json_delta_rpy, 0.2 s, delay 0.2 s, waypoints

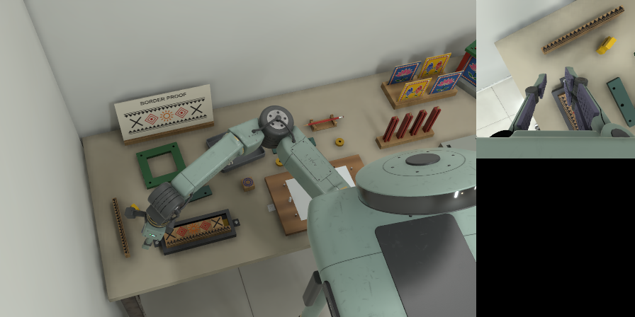R 390 541 88, 8 29 -95, 94 -34 -2, 32. Base. Camera -251 450 1446, 53 -13 -84, -21 -98 2

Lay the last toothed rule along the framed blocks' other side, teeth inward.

{"arm": {"position": {"x": -2.4, "y": 35.2, "z": -2.0}, "rotation": {"roll": -7.9, "pitch": 7.3, "yaw": -30.1}}, "base": {"forward": -0.1, "left": 0.4, "turn_left": 0.0}}
